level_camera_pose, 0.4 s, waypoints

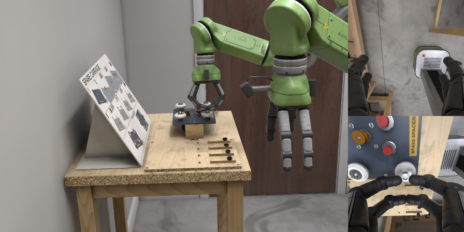R 89 421 1391, 0 98 -17, 100 -1 -2, 10, tips 18 -13 131, 18 12 131, -18 7 129, -18 -6 129. L 203 326 800, 0 100 0, 1 0 100, 126, tips 18 74 147, 18 -74 147, -18 -74 147, -18 74 147. Base. Camera 1336, -1 30 95, 100 5 0
R522605598500598483600499498010t500500500i500500500m500500500r500500500 L551582450500600500501500600126t500500500i500500500m500500500r500500500 B500500500

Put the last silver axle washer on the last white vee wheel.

R522605598500598482600500497004t501503500i500498500m500503501r500497501
